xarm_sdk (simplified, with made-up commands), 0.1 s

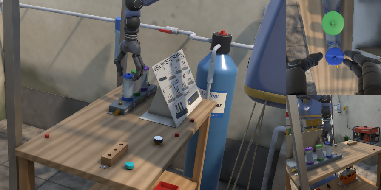R 803 -355 169, 0 0 -100, -99 11 0, 64, tips 0 -44 177, 15 43 178, -15 42 178. Base. Camera -21 1427 798, 36 -87 -35, -91 -41 8
arm.set_servo_cartesian([803.3, -355.0, 169.0, 180.0, -0.2, -96.3])
arm.set_gripper_position(355)
arm.move_thumb(0.0, -43.9, 176.6)
arm.move_index(15.2, 42.5, 177.9)
arm.move_middle(-15.2, 42.0, 178.0)
base.move(0.0, 0.0, 0.0)

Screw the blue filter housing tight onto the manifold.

arm.set_servo_cartesian([802.9, -354.6, 169.2, 180.0, -0.1, -70.8])
arm.set_gripper_position(360)
arm.move_thumb(0.0, -44.1, 176.6)
arm.move_index(15.2, 43.3, 177.9)
arm.move_middle(-15.2, 42.3, 178.0)
